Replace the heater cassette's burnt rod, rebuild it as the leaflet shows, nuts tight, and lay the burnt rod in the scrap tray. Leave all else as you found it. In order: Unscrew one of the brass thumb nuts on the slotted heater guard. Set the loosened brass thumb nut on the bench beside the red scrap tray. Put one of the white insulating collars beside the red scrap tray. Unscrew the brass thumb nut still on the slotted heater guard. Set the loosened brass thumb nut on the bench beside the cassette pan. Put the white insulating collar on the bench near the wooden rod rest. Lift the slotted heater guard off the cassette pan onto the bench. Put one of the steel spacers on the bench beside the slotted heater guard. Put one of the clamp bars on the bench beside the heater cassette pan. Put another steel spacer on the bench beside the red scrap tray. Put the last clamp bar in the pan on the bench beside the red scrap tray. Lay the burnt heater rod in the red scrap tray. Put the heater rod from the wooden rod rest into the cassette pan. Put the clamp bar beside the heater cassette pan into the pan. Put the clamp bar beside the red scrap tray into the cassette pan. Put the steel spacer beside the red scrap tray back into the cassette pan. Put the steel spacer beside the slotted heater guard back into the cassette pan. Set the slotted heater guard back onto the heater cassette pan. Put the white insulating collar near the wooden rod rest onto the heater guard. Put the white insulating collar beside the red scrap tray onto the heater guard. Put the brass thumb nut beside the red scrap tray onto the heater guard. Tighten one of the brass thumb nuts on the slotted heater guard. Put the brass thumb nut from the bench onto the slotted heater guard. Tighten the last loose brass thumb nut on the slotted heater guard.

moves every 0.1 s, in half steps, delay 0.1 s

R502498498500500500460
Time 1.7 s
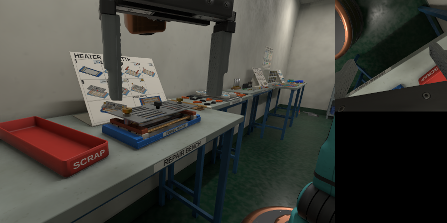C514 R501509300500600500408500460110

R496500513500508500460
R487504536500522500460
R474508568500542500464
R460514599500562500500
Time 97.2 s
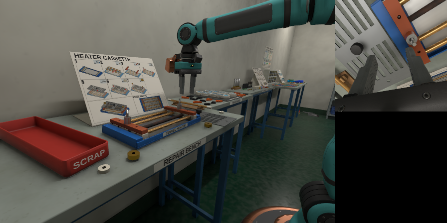C514 R519527434501600500419500441044

R463496469500454502500
R481496482
hold
hold
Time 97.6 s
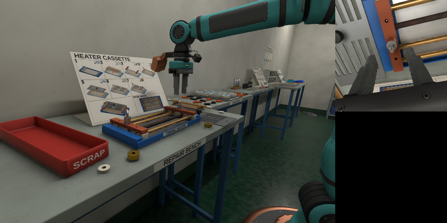C514 R513527429500600500437500422044

hold
R502520498
R502544500
R502568500
R502574500
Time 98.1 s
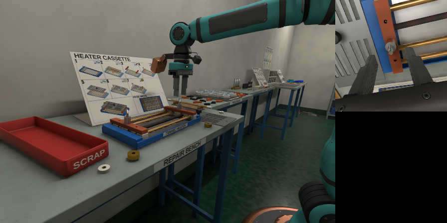C514 R513530429500600500437500422044

R504566499
R504548499
R504526499
R502512498
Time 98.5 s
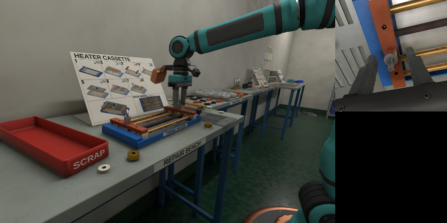C514 R513541429500600500437500422044

hold
hold
hold
R502496498500500500460
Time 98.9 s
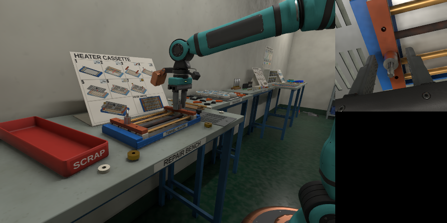C514 R513543429500600500437500422044

R502496498500500500460
R502496498500500500462
hold
R502494500
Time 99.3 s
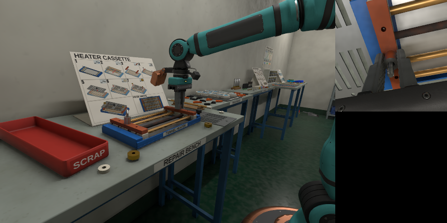C514 R513543429500600500437500422019

R502476500
R502452500
R502432498
R502422498
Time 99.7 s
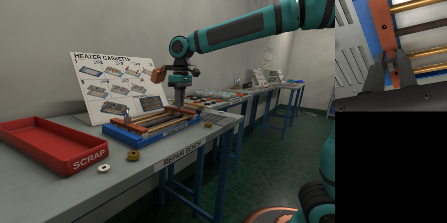C514 R513539429500600500437500422019

R506422499
R513428504
R544446516
R578466528
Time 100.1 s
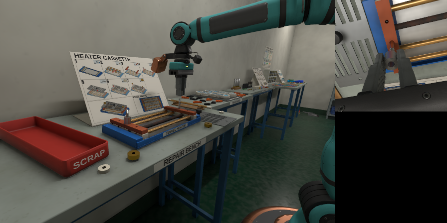C514 R514527430500600500437500422019

R614486542
R641498551
R654504558
R660506559
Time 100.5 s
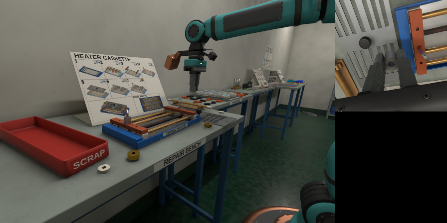C514 R531525437500600499437499422019

R662506559
R662508559
R658514558
R650524557
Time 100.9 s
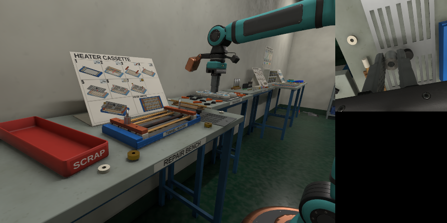C514 R557526447499600499437499422019

R630556547
R601592536
R565622524
R536630513
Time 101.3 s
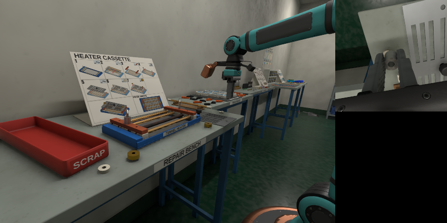C514 R577536455499600499437499422019

R515608505
R506578499
R502542498
hold
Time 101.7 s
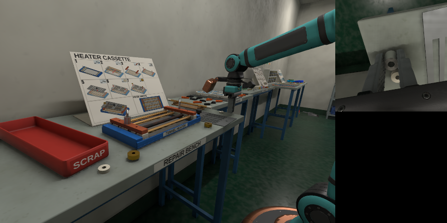C514 R580553456500600500437500422019

R500504498
R500500498
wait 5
R498500498
hold
hold
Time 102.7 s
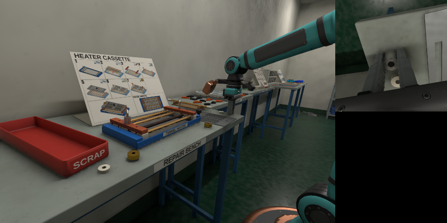C514 R579554456500600500437500422019

hold
R500494500500500500525
R500482500
R500452498
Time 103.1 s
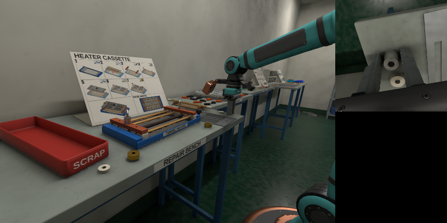C514 R579554456500600500437500422040

R500418498
R491386494
R474372487
R441388475
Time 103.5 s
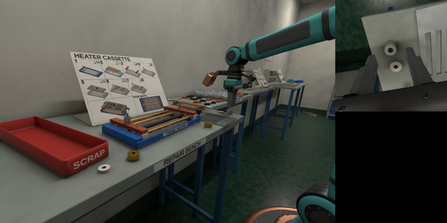C514 R579541456500600500437500422044

R409416462
R380450453
R361476445
R352490441
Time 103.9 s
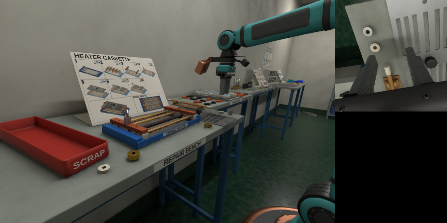C514 R564528450501600500437501422044

R348496439
R349498437
R349498437
R350498439
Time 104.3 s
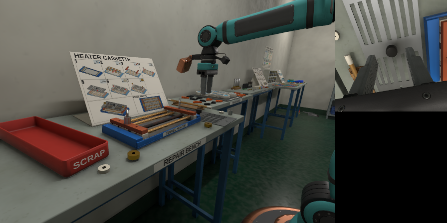C514 R540527441501600500437501422044

R356496442
R379498450
R406498459
R444498474
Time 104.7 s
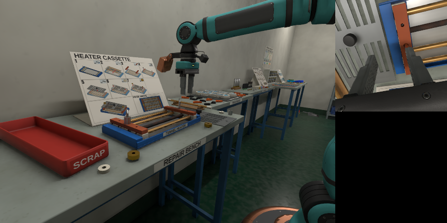C514 R518527432501600500437501422044

R472498487
hold
hold
hold
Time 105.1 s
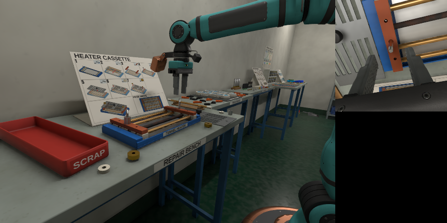C514 R513527429500600500437500422044

hold
hold
R504498499
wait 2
R504524501
R504552501
R504580501
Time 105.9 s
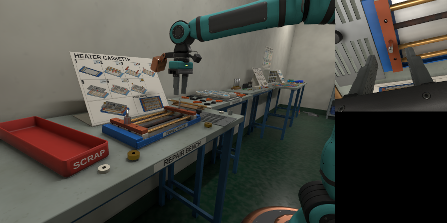C514 R513528429500600500437500422044

R504590499
R502580498
R502562498
R502534498
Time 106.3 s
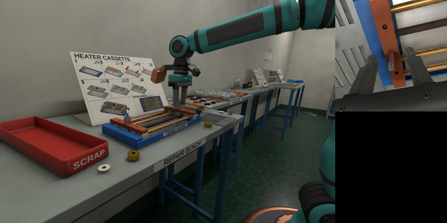C514 R513541429501600499437500422044

hold
hold
hold
R502498500500500500460
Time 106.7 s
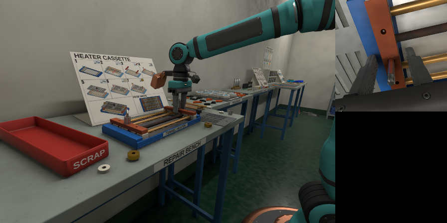C514 R513546429500600500437500422044

R502498500500500500460
R502498500500500500465
R502498498
R502494498
R502478498
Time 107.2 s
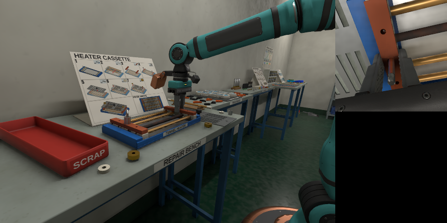C514 R513546430500600500437500422023

R502456498
R502436498
R502424498
R502420498
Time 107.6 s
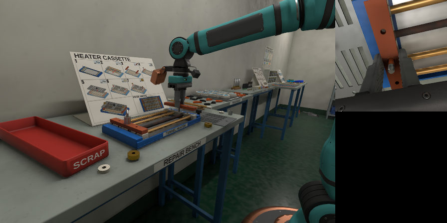C514 R513540429500600500437500422023

R503422496500498500500
R506438479500484500500
R508456455500464500500
R512476421500436500500
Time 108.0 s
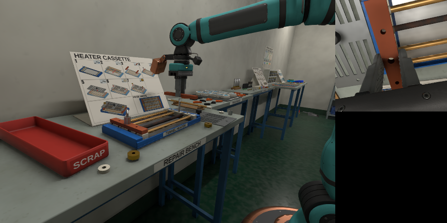C514 R513529428500600500441500420023

R514486397500414502500
R515494381498398502500
R516500375498392502500
R516502373498390500500
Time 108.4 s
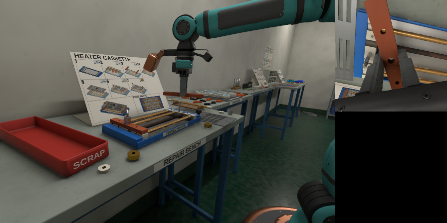C514 R515527412500600500484500401023

R516506373498390500500
R518516377498388500500
R516536387498392500500
R514566411498404500500
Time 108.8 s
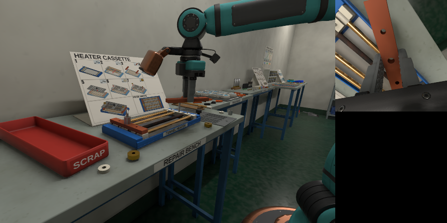C514 R518528392501600501545500411023

R509592437498424500500
R506610465498452500500
R503614482
R503596492
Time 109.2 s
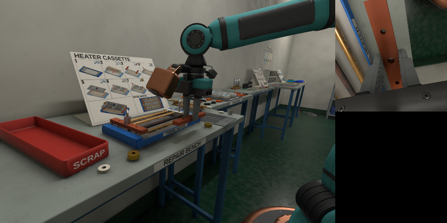C514 R519543382501600501576500436023

R503570496
R502538498500498502500
hold
hold
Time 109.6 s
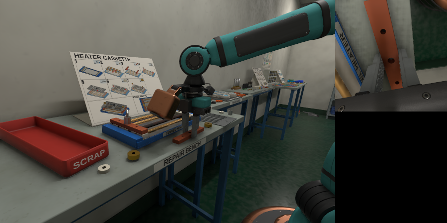C514 R519555382500600500578500437023

R504498499500500500500
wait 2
R502488500500500500521
R502474500
R500438500500504500500
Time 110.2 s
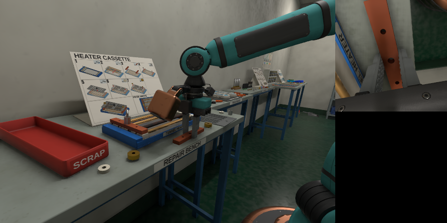C514 R519555382501600500578500437027

R496404497500512500500
R480376497500540500500
R459370493500570500500
R422394490500598500500
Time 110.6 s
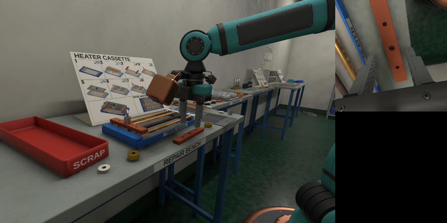C514 R518542382500600500574500432044

R389428486500616500500
R361462484500624500500
R347482481500626500500
R343492480502626500500
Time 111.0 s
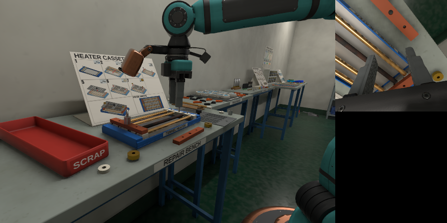C514 R503528380501600500524499403044

R347496481502622500500
R367498483502606502500
R395498488500584502500
R434498492500552502500
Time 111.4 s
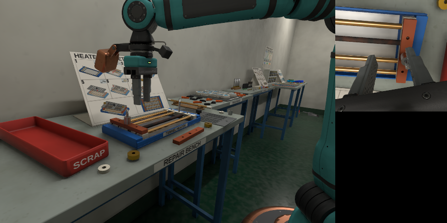C514 R478527377501600500457500410044

hold
hold
R500496498
hold
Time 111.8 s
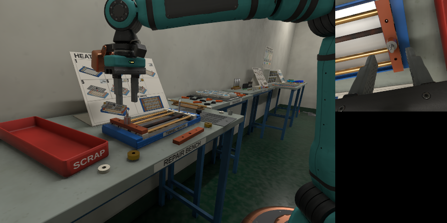C514 R470527376500600499437500422044

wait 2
R502520498
R502542498
R502566498
R502574498
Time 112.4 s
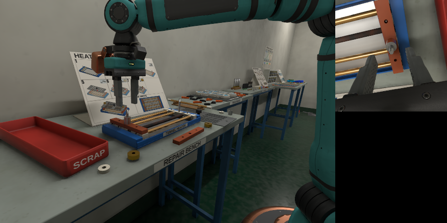C514 R470530376500600499437500422044

R502566498
R502550498
R502528498
hold
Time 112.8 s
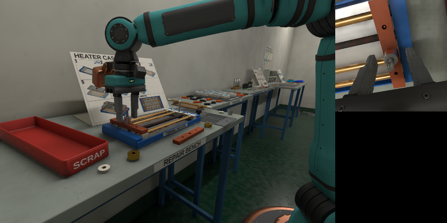C514 R470541376500600499438500422044

hold
hold
hold
R502498500500500500460
R502498500500500500460
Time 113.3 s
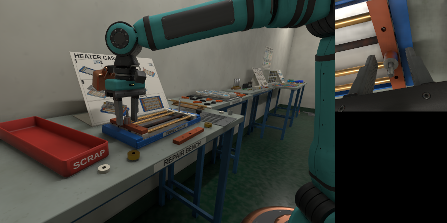C514 R470543375500600499438500422044

R502496500500500500466
hold
R502484498
R502462498
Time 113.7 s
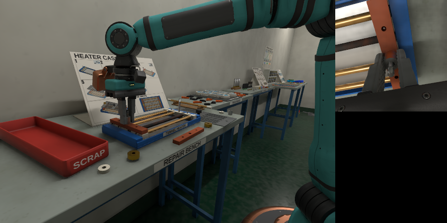C514 R470543376500600499438500422019

R502440498
R502424498
R502418498
R501418494
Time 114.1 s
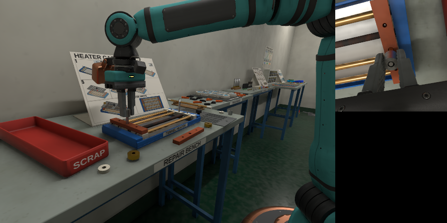C514 R470536376500600499438499422019

R497432473
R489456437
R482480395
R473498363
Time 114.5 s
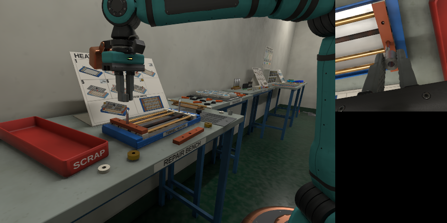C514 R469524372500600499437499422019

R469506342
R467508332
R467512330
R469516330
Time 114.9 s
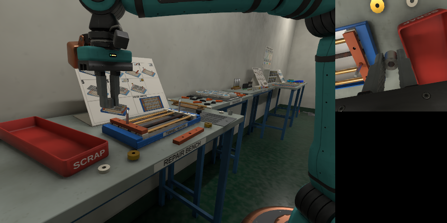C514 R464525349500600500438500422019

R472538345
R476572370
R484606408
R492630444
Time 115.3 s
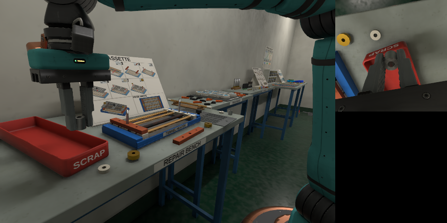C514 R459531324500600500438500422019

R497624473
R500598490
R503562496
R504530499
